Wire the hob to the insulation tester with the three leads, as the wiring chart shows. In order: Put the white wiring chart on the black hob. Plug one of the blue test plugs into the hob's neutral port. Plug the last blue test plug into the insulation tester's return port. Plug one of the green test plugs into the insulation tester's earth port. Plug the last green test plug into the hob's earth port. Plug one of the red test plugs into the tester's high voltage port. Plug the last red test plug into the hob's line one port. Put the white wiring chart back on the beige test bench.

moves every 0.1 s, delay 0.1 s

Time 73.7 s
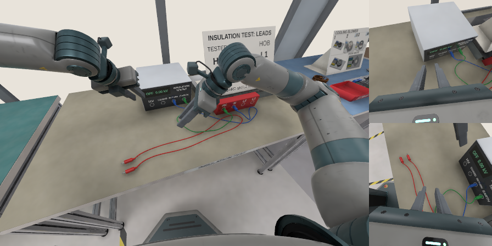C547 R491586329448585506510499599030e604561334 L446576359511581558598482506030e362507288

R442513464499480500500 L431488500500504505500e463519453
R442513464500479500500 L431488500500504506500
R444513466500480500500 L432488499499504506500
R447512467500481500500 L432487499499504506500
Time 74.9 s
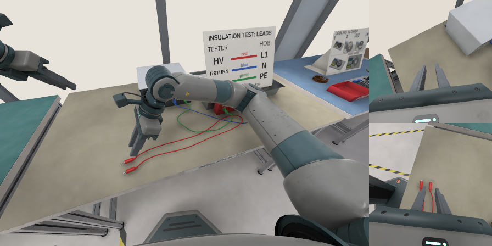C547 R451596306452585480462500592030e559568344 L381564360506583556600498491030e336525249

L490497500
L496498499500500501500
hold
hold
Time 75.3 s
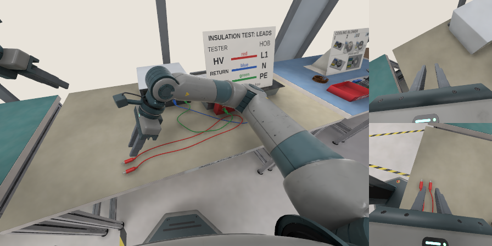C547 R451596306452585480462500592030e559568344 L375564360506583556600500490030e336527248

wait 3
R502499499 L502498499
R503500499 L503498500
hold
hold
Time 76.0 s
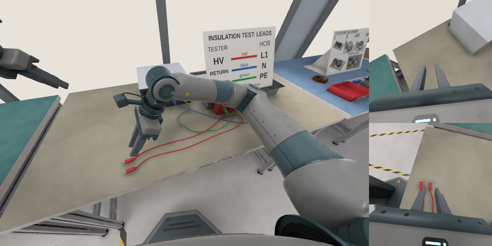C547 R451596306452585480462500592030e559568344 L375564360505583556600500490030e336526248

L502499499
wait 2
R496507498500498500500
R491515496
R487525494500497500500
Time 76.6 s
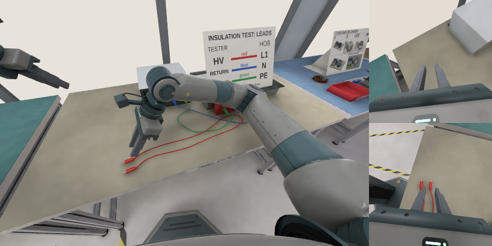C547 R451597306452585480461500592030e559569344 L376564360505583556600500490030e336526248

R485528493500497500500
R487527493
R490522494
R494515496
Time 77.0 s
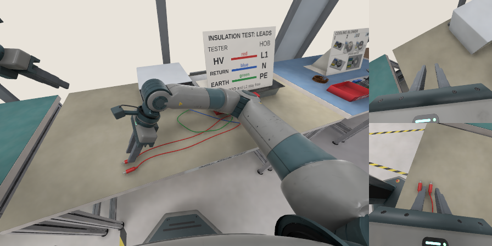C547 R446605304453585478458501591030e555575342 L376564360505583556600500490030e336526248

R497509497
hold
hold
hold
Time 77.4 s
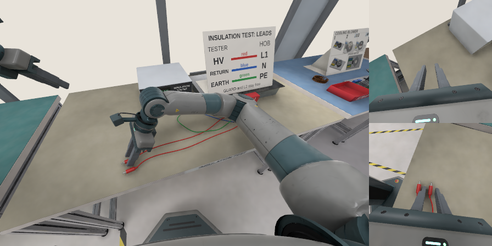C547 R444610303453585478458500591030e553578342 L376564360505583556600500490030e336526248

R501499499500500500470
hold
hold
hold
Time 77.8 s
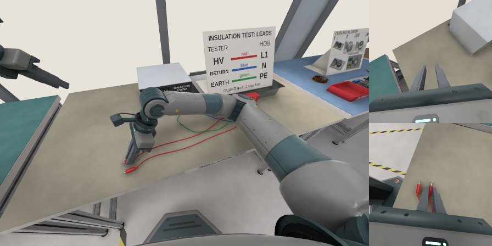C547 R444610303453585478458500591013e553578342 L376564360505583556600500490030e336526248

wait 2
R505488501
R510475504500501500500
R516460513501506500500
R518454522500513500500
R516462531500522500500
